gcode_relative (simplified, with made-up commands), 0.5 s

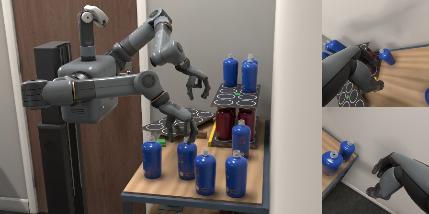R 520 -409 282, 0 0 -100, 100 0 0, 40, tips 17 18 124, 26 75 125, 6 75 124, -13 40 67. L 519 -1 315, -1 0 -100, -81 -59 1, 40, tips 17 -18 123, 26 -75 125, 6 -75 124, -13 -40 66. Base. Camera 760 -1728 803, -22 93 -29, 98 22 -3

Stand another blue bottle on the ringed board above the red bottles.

T2 G91 G1 X-19.2 Y-105.4 Z-76.8 A0.2 B0.0 C-12.5 S39.9
